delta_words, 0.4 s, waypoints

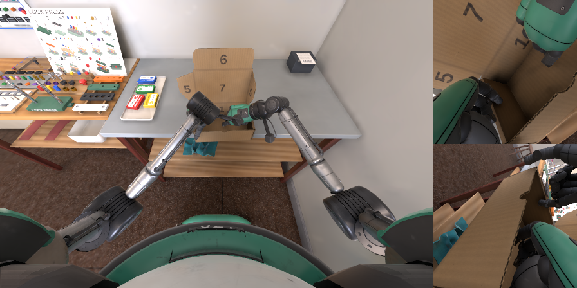R 76 489 414, -4 88 47, -100 -2 -6, 44, tips 14 7 123, 16 89 126, 6 43 74, -10 41 67, -21 39 59. L -70 436 354, -31 95 -1, -5 -3 -100, 51, tips 15 -3 125, 11 -94 124, 6 -44 74, -11 -40 66, -21 -39 60. Base. Head 0 52. Camera 1305, 0 85 53, 100 0 0

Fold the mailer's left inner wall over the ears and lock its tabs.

R right 1 down 14 away 2 tipnear 1 tipright 2 open 14t505486498i503499501m500500500r499500500l500500500 L left 61 up 41 away 19 tipaway 6 cw 15 tipright 24 close 1t500499500i502502501m500500500r501500500l501500500 B500500500 E499499
